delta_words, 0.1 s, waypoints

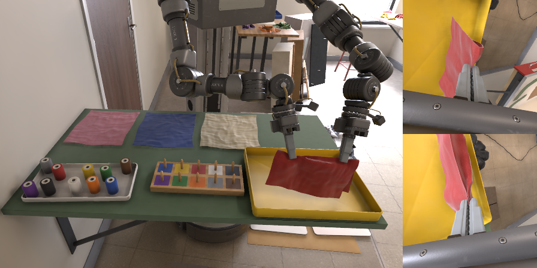R 282 502 647, 21 85 -49, -10 -48 -87, 2. L 432 501 631, -19 87 -46, -9 -48 -87, 2. Base. Camera 664, 1 55 83, 100 -1 0

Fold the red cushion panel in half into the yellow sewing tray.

R left 2 down 3 near 18 ccw 1 close 2 L right 2 up 1 near 21 tipnear 2 ccw 2 close 2 B500500500
